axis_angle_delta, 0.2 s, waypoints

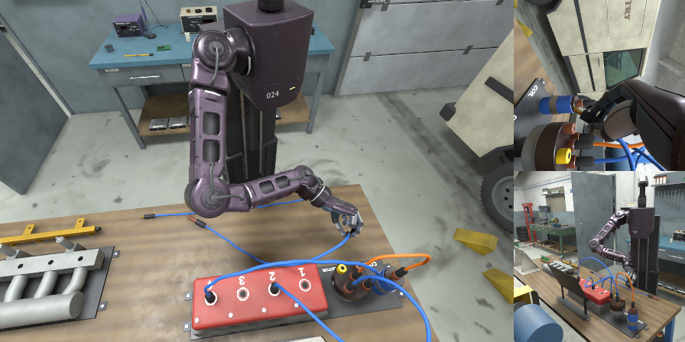R 466 21 195, 71 -14 -69, 46 83 31, 10, tips 12 28 105, 20 50 106, 5 50 104, -8 36 47, -18 35 43. Base. Camera 585 -334 803, -56 31 -77, 49 87 -1

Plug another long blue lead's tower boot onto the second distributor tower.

position: 1.6 0.2 0.3; rotation: -0.88 -0.39 0.28 9.0; gripper: 0.0; thumb: 0.1 1.2 -0.4; index: -0.1 -0.7 -0.2; middle: 0.0 -0.5 -0.2; ring: 0.0 0.0 0.0; little: 0.0 0.0 0.0
